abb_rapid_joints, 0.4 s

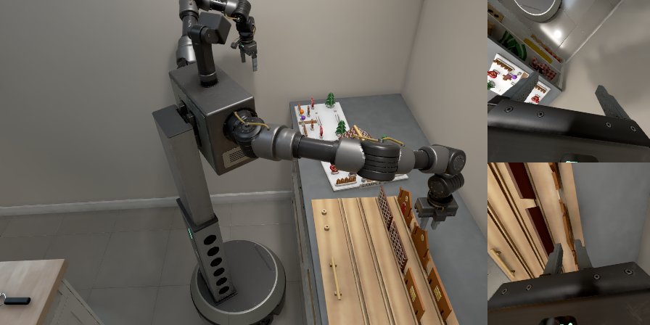R joints 105 60 -132 61 -68 20 -148, 493 -658 173, 0 -1 -100, 86 -51 0, 24. L joints -31 130 24 114 -63 25 139, 441 454 333, 0 0 -100, 0 100 0, 110. Torso joints 905. Base. Camera -318 -1053 1189, 30 68 -67, 87 -48 -10
T_ROB_R: MoveAbsJ [105.2,60.5,-131.8,60.9,-68.0,19.8,-147.9], vmax, fine, tool0;
T_ROB_R: g_MoveTo 24.4;
T_ROB_L: MoveAbsJ [-31.1,130.2,24.2,113.8,-63.2,25.0,139.1], vmax, fine, tool0;
T_ROB_L: g_MoveTo 110.0;
Set_torso [904.9];
Set_base [0.0,0.0,0.0];

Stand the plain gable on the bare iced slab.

T_ROB_R: MoveAbsJ [96.9,60.0,-127.3,57.7,-64.7,19.3,-148.6], vmax, fine, tool0;
T_ROB_L: MoveAbsJ [-31.0,130.2,24.2,113.8,-63.2,25.1,139.1], vmax, fine, tool0;
